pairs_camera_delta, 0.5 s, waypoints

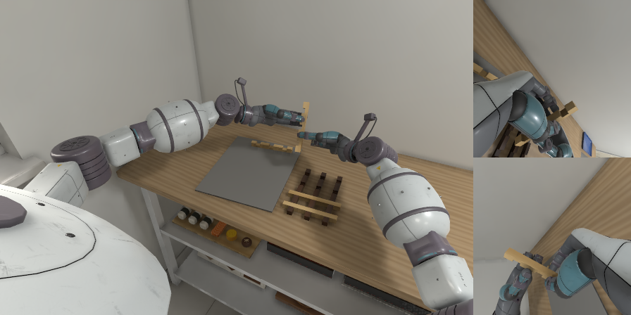R 222 -72 1002, -90 -22 37, 38 2 93, 1, tips 21 43 152, 24 74 154, 9 56 79. L 210 -127 1008, 91 22 -35, -36 2 -93, 15, tips 21 -41 153, 34 -76 154, 9 -75 155. Base. Camera 710, -6 -80 -60

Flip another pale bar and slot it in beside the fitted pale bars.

R: position x=+33 y=+33 z=-18 rotation rx=-3.1 ry=+7.9 rz=-20.4 grip=-1 thumb thumb_x=+1 thumb_y=+11 thumb_z=-3 index index_x=+2 index_y=-10 index_z=-3 middle middle_x=+0 middle_y=+0 middle_z=+0 | L: position x=-31 y=+2 z=+38 rotation rx=+12.1 ry=-5.3 rz=+14.7 grip=+13 thumb thumb_x=+0 thumb_y=+6 thumb_z=+0 index index_x=+0 index_y=-7 index_z=+1 middle middle_x=+0 middle_y=-7 middle_z=+0 | base forward=+0 left=+0 turn_left=+0.0
